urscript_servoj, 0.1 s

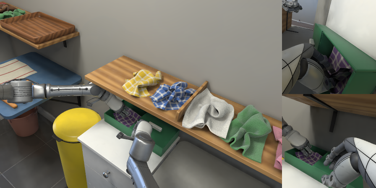R joints 54 58 -81 100 3 -16 104, 691 -121 892, 15 50 -85, 91 26 31, 22, tips 15 31 134, 25 70 136, 6 69 135, -11 44 71. L joints 52 25 -46 60 80 -38 -85, 831 94 785, 61 -7 -79, 4 100 -5, 9, tips 16 -37 134, 26 -61 136, 7 -62 135, -11 -44 67. Torso joints 725. Base. Camera 162 -571 1637, 62 51 -60, 67 -74 7
servoj([0.9430, 1.0094, -1.4068, 1.7492, 0.0529, -0.2808, 1.8091]) # right
rq_move(201) # right
set_thumb([0.015, 0.031, 0.134]) # right
set_index([0.025, 0.070, 0.136]) # right
set_middle([0.006, 0.069, 0.135]) # right
set_ring([-0.011, 0.044, 0.071]) # right
servoj([0.9072, 0.4369, -0.8073, 1.0443, 1.4042, -0.6693, -1.4759]) # left
rq_move(234) # left
set_thumb([0.016, -0.037, 0.134]) # left
set_index([0.026, -0.061, 0.136]) # left
set_middle([0.007, -0.062, 0.135]) # left
set_ring([-0.011, -0.044, 0.067]) # left
set_torso([0.725])
set_base([0.000, 0.000, 0.0000])

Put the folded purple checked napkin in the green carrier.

set_index([0.026, 0.070, 0.135]) # right
servoj([0.9059, 0.4388, -0.8067, 1.0465, 1.4046, -0.6700, -1.4761]) # left
rq_move(204) # left
set_thumb([0.016, -0.033, 0.134]) # left
set_index([0.026, -0.068, 0.135]) # left
set_middle([0.007, -0.069, 0.135]) # left
set_ring([-0.011, -0.043, 0.072]) # left
